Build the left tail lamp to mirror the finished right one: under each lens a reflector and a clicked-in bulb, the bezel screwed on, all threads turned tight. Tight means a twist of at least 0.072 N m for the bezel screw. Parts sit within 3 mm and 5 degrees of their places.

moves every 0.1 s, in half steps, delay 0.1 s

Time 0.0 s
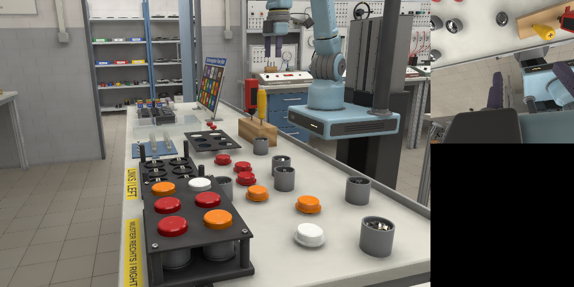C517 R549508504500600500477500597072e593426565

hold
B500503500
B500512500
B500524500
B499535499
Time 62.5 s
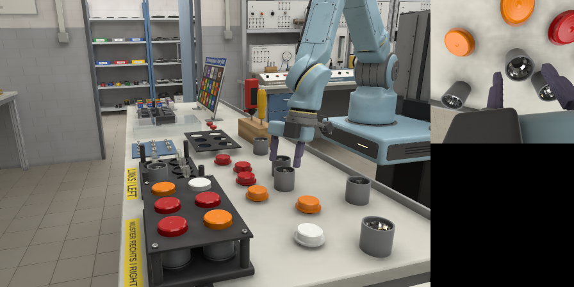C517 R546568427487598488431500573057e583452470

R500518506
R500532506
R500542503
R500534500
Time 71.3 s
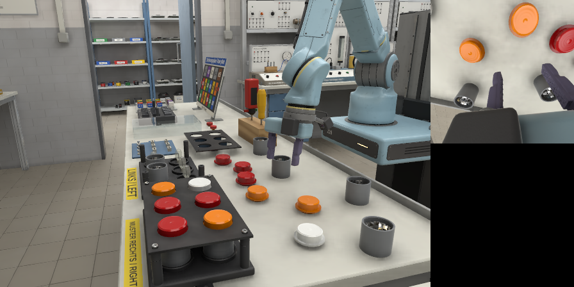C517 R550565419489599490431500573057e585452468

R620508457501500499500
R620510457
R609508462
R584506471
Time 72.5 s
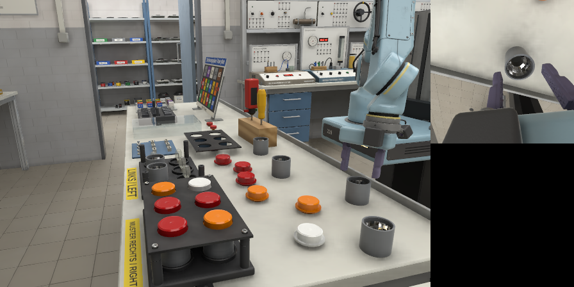C517 R583568409490599490431500573057e605451456

R500538503
R499546501
R500532500
R500512500
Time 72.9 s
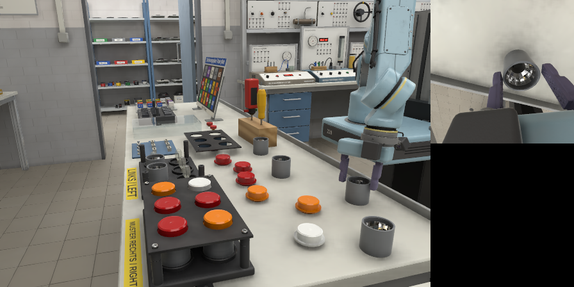C517 R583576409490599490431500573057e604455453

R500502500
hold
hold
R499500501501500501486
hold
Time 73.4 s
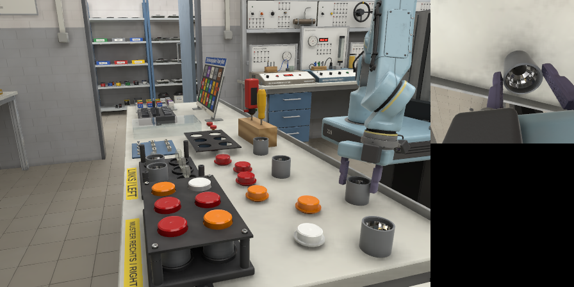C517 R583576409490599491431500573055e604456452

hold
hold
hold
R500500500500500500492
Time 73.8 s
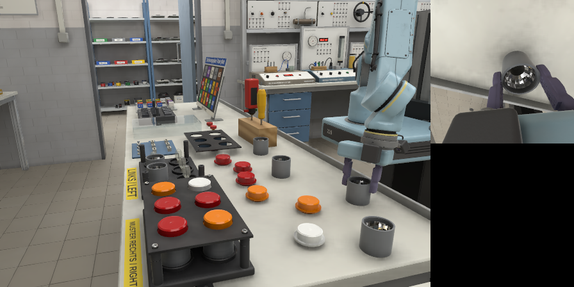C517 R583576409490599491431500573049e604456452

hold
hold
R500496500
R494488503
R474468514
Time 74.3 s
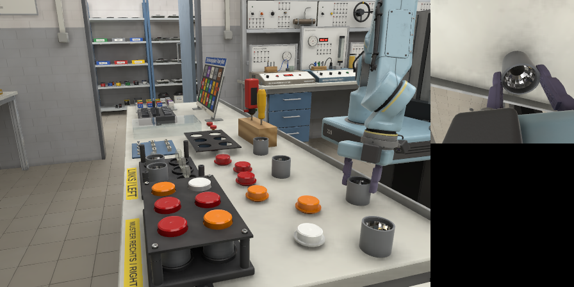C517 R583576409490599491431500573049e604456452

R448452527
R418452539499500499500
R398466548
R388476555497500500500
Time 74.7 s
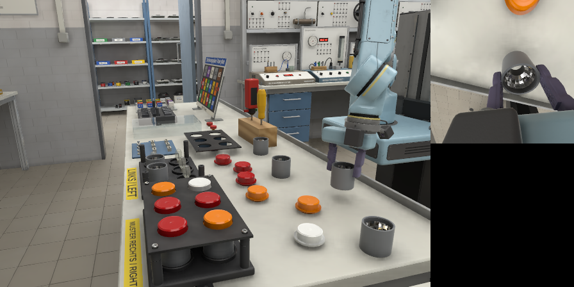C517 R572568414490599490431500573049e598450460

R387482556
R387486556497500500500
R384490556
R384490556
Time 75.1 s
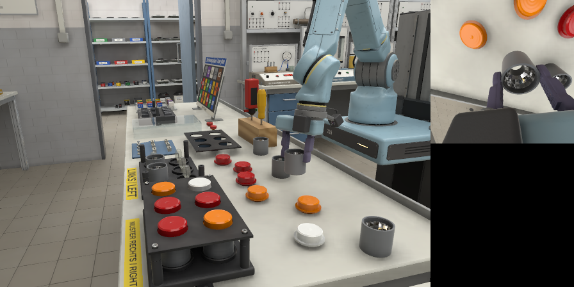C517 R544563427490599488431502572049e578451477

R388490555499502499500
R387490556
R385492557497500500500
R384492556
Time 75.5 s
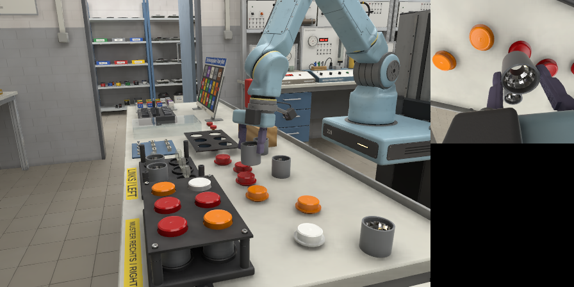C517 R523561437491599488432503573049e568454485

R387492556
R385490555
R387490553497500500500
R385492555
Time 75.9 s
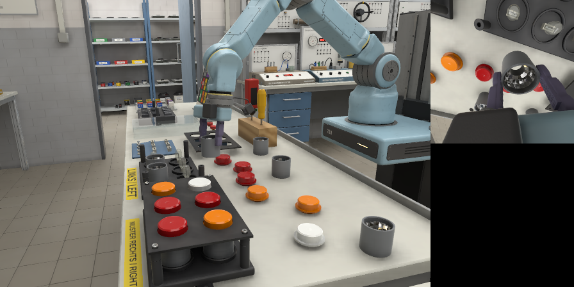C517 R494559451491599486431504573049e553466498

R388496555497500500500
R398496548
R409500542
R421504536
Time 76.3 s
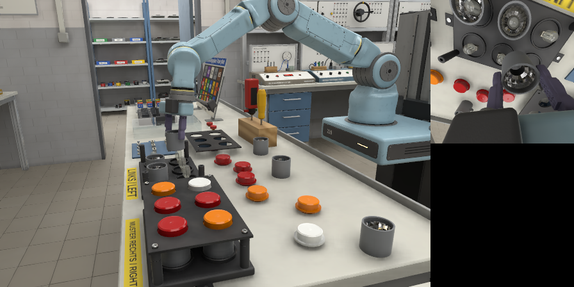C517 R473558461491598485431505572049e545477502

R438510528
R459512518
R482508510
hold
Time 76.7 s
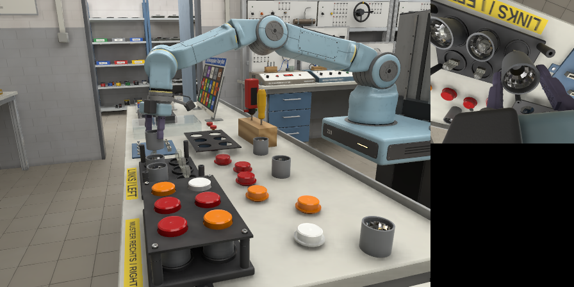C517 R459559467491598484431505573049e539493502

R500498500
hold
R499508499
R499526499
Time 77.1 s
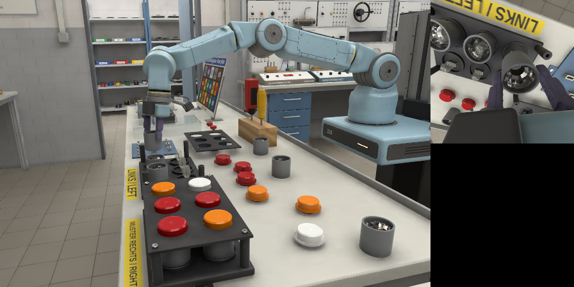C517 R459560467491598484432505573049e539494502

R499540499
R499544501
R500536503
R500522503
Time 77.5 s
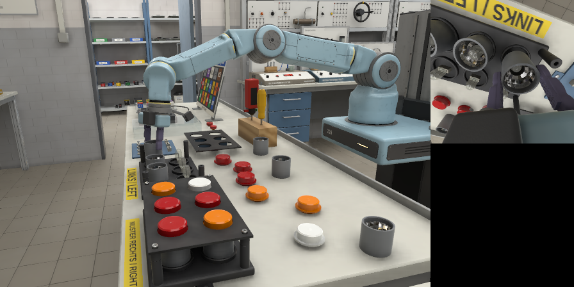C517 R459568467491598485432505573049e538498502

R500508500
R503504500
R501504499
R499504496
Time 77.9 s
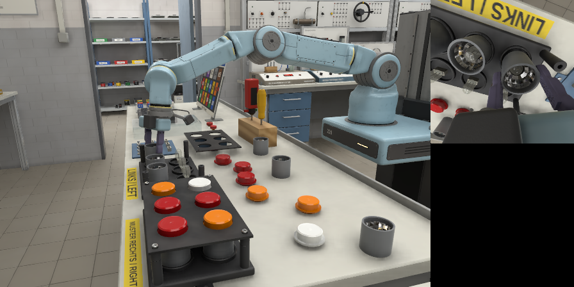C517 R459569467490598484432505573049e538499502

R499504493
R504506493
R504502493500498500500
R501500493501498499500
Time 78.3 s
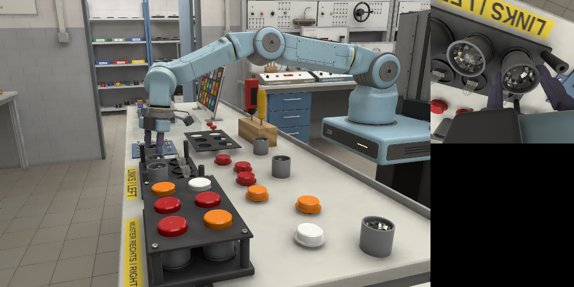C517 R459570467490598485432504573049e538500501

R499500493503500500500
R501502496503500500500
R503502497501498501500
hold
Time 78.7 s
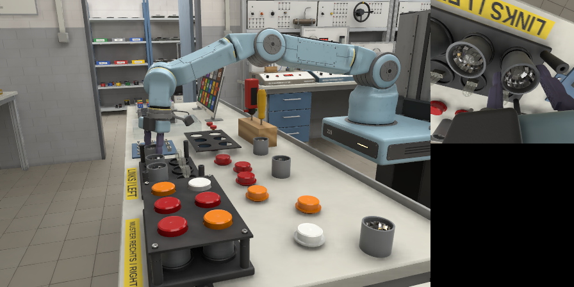C517 R459571467490599489431502573049e538500500

R501500499500500500500
hold
hold
R501506499501500499500
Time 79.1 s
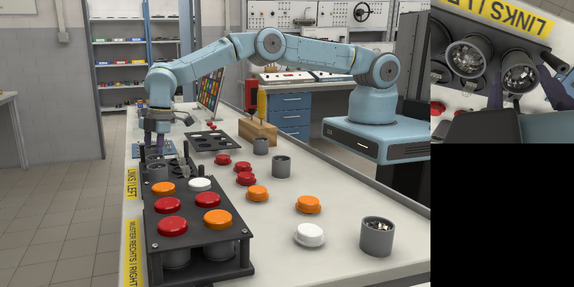C517 R459571467490599489431501573049e538500500

R501512499504500501500
R500510497
hold
R500500500
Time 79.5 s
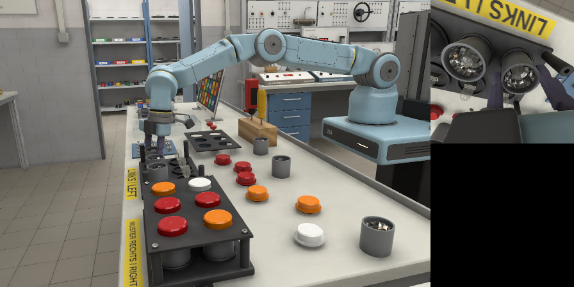C517 R459572467489599491431499573049e538501499

hold
R500500500500500500510
R500500500500500500509
hold
R500500500
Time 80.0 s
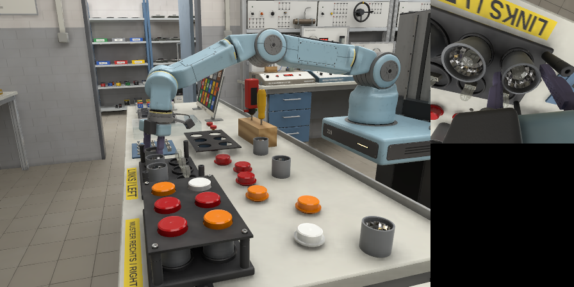C517 R459573467489599491431499573058e538501499

hold
hold
R501500499
R503496497
R501476499
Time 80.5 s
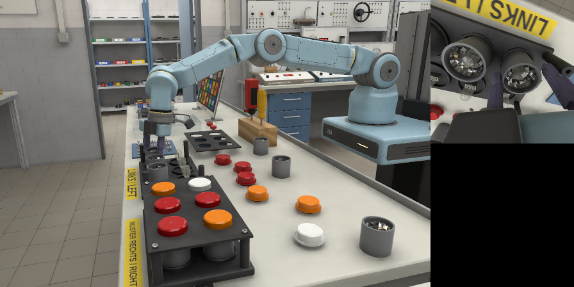C517 R459572466489599491431499573058e538500499

R504456499
R525448494
R551450489
R575464482500508497500
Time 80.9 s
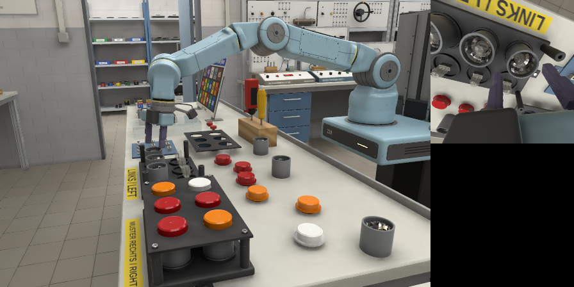C517 R465562465489599491431499573058e542487500

R592484479501520493500
R602500478503526492500e541422490
R615506474503526492500
R626512471501524493500
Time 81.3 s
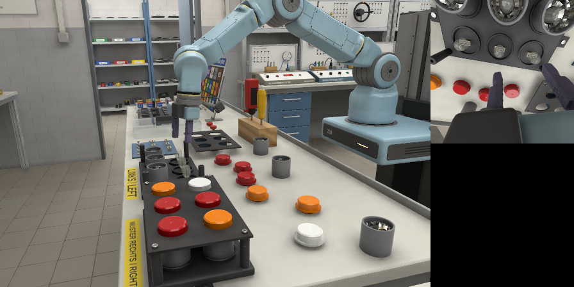C517 R483561461492599493442501582058e549473498

R632516468503524494500
R632516471503524494500
R630516470503522494500
R632516468504522493500
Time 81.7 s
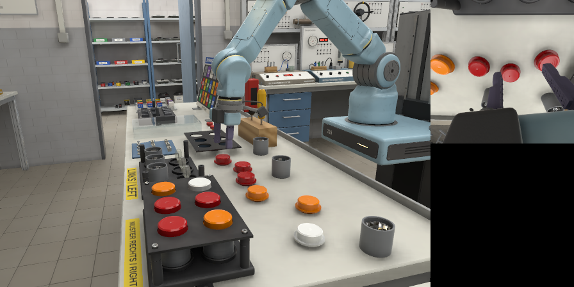C517 R515564454495600496460501592058e564456490

R630516470504522493500
R623516471503522494500
R598512476501518496500
R568508483503512497500
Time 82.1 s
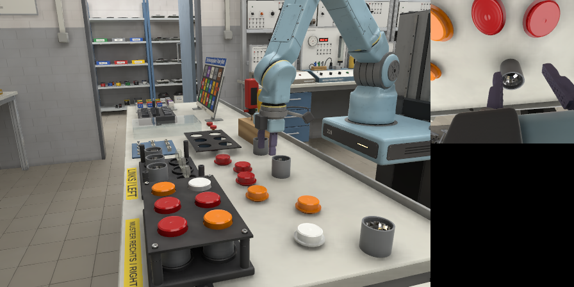C517 R541568448499600499475501597058e575450481

R534504492
hold
hold
hold
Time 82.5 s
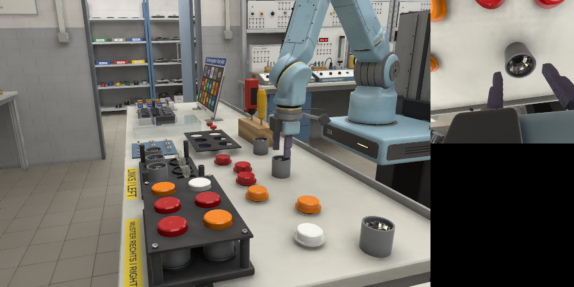C517 R545568447500600500477500597058e578450479

R500508503
R501516507
R500530506
R501540501
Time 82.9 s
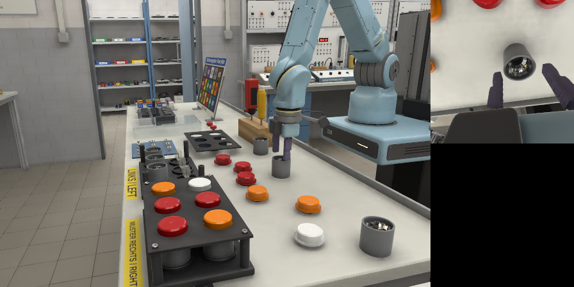C517 R545571448500600500477500597058e577450478

R500534500
R500516500
R500504500
hold
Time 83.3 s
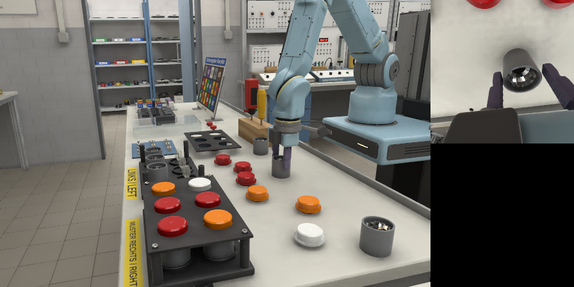C517 R545576448500600500477500597058e574454476

hold
hold
R499500501500500500485
hold
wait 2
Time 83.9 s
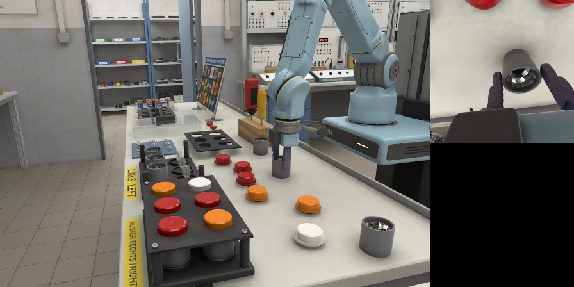C517 R545576448500600500477500597050e574455476

hold
R501500501500500500492
hold
R500500500
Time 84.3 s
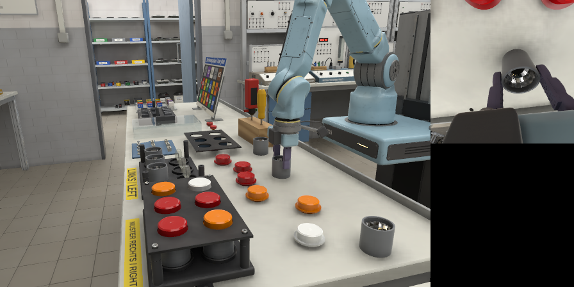C517 R545576448500600500477500597049e574454476

hold
hold
R500496500
R496488501
R476462501
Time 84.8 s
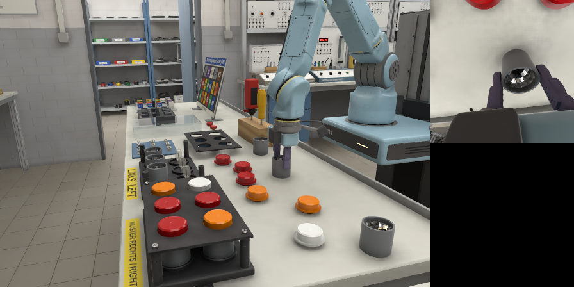C517 R545576448500600500477500597049e574454476

R449440503499500499500
R415442505
R388458509496500499500
R374472509
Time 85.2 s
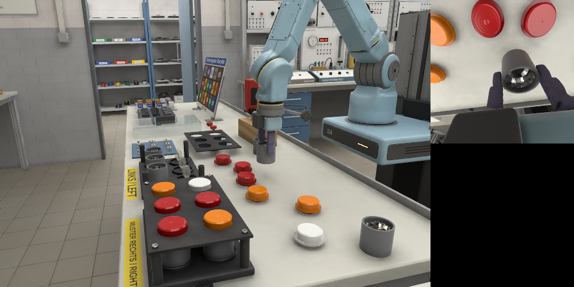C517 R528564449500600499477501597049e570453484

R371478512496500499500
R371480509
R371480509496500501500
R383486507494500500500
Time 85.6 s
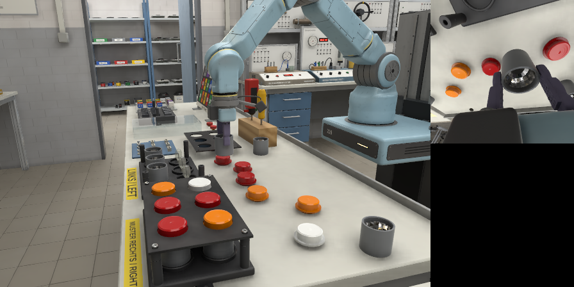C517 R500559451501600496477504597049e558464489

R391490507494500500500
R407498505
R431510504
R459512501
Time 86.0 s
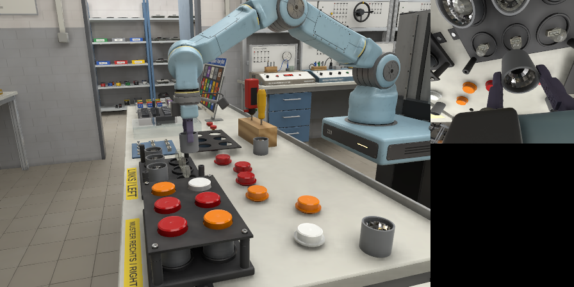C517 R481558452502600493477507597049e549477490

hold
R497500500
hold
hold
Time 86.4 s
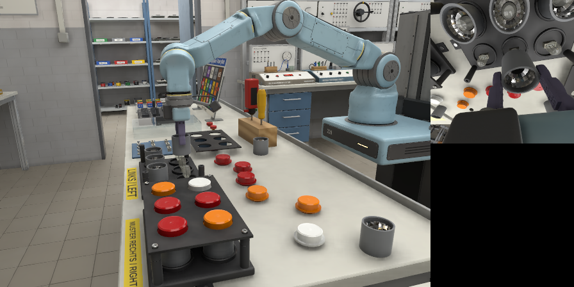C517 R478560452501600493477507597049e547483489

R500512500
R500532500
R499546501
R500546503
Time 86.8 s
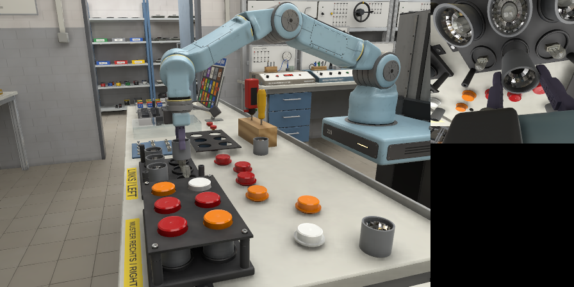C517 R478564452501600493477507597049e546485489

R500532503
R501516501
R500506500
R503506500
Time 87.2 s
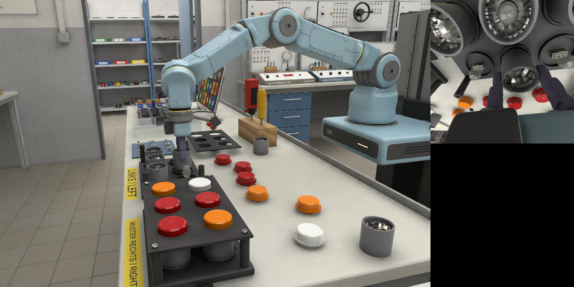C517 R478569453501600493477507597049e545488489

R503506497
R500506494
R500508492
R504508493500500500500
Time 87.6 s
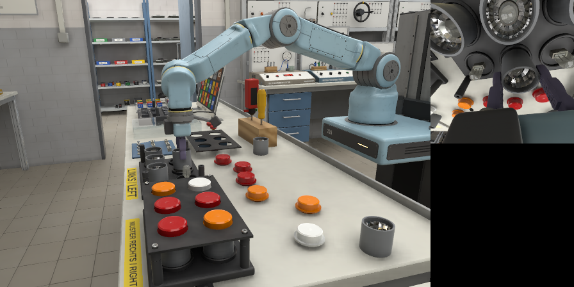C517 R478570452501600494477506597049e545488489

R503500492501498501500
R500498492
R499500493501500499500
R499500496501500501500
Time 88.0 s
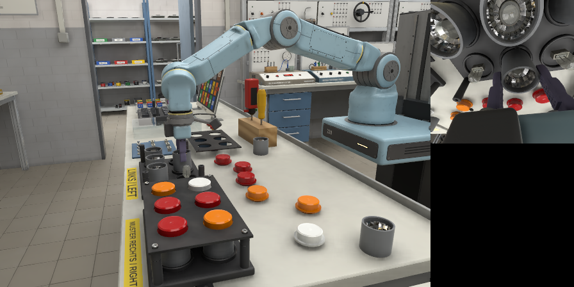C517 R478571452501600497477503597049e545490487

R500500497501500501500
hold
hold
R500508497501500501500
R500514497504500501500
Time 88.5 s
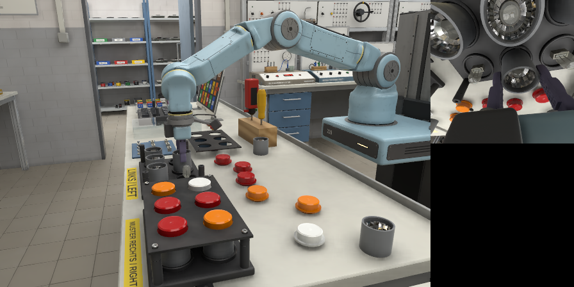C517 R478571452501600498477502597049e545490486

R500510497
hold
R501502499
hold
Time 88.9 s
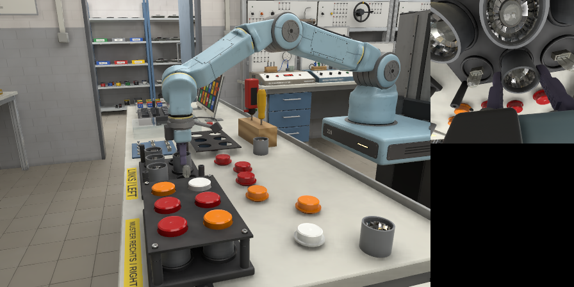C517 R478573452500600500477500597049e545491485

hold
R500502497500500500510
R500502497500500500509
R500502500
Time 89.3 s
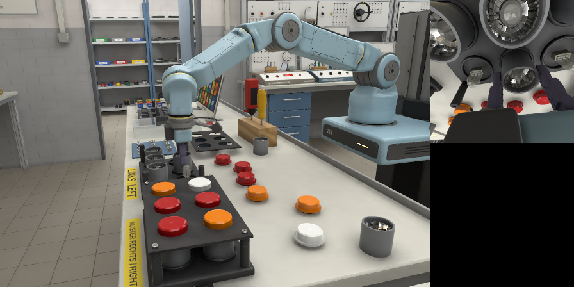C517 R478573452500600500477500597053e546491485

hold
hold
hold
R500500497
R500496497
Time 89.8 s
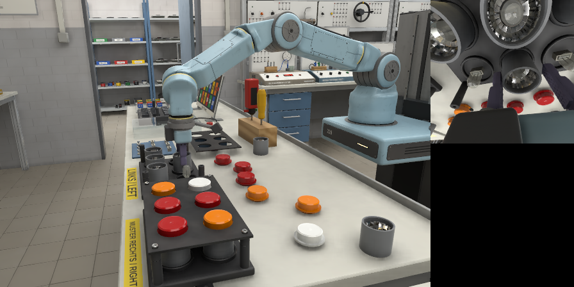C517 R478573452500600500477500597058e545491485

R500478497
R504458501
R520446514
R538446530
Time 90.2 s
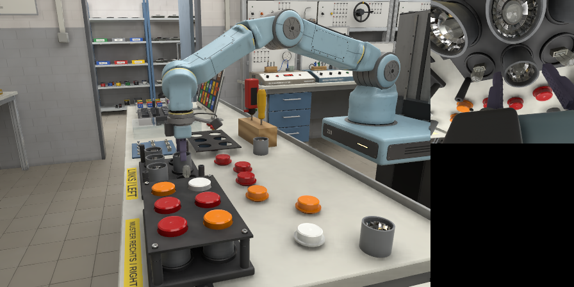C517 R479567452500600500477500597058e548484486

R558464544
R570488551
R579502560
R589508567
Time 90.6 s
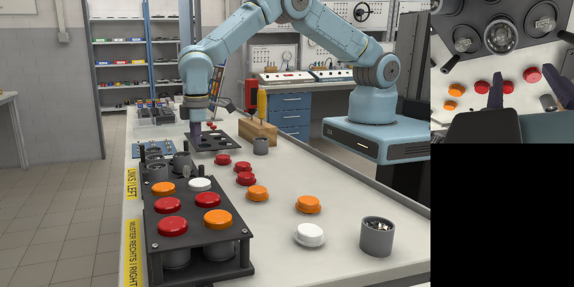C517 R490561460499600500477500597058e553469491

R594512570
R596516571
R596516571500500497500
R596516571
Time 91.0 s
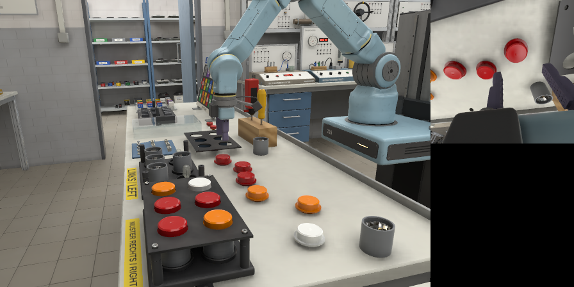C517 R509564475499600500476500597058e561455499

R596514568
R593514568
R580512558
R561510544
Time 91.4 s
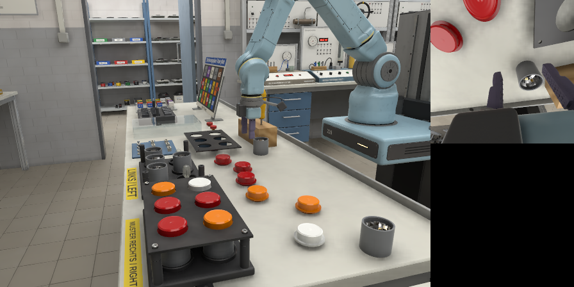C517 R532567492500600500476500597058e569445507

R535506524
R514502511
hold
hold
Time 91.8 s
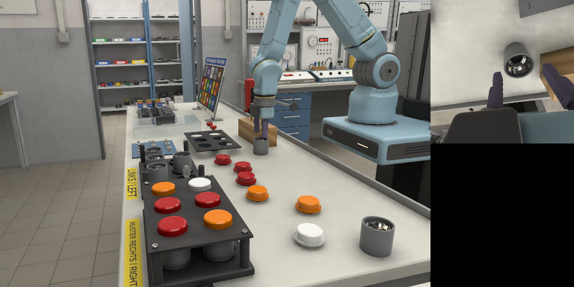C517 R539568497500600500476500597058e570443509

hold
R500516500
R500530500
R500534500
